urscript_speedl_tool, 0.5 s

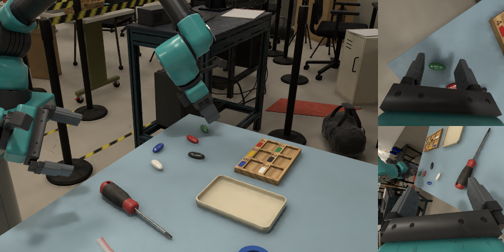R -225 350 621, 88 39 27, -2 60 -80, 94. L 55 431 946, 49 86 12, 26 -1 -97, 59. Camera 1289, 0 45 89, 100 0 0

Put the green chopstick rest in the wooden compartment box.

speedl(in_tool([0.000, 0.000, 0.000, 0.00, 0.00, 0.00]), a=5) # right
rq_move(0) # right
speedl(in_tool([-0.008, -0.002, 0.016, 0.02, -0.01, -0.02]), a=5) # left
rq_move(95) # left
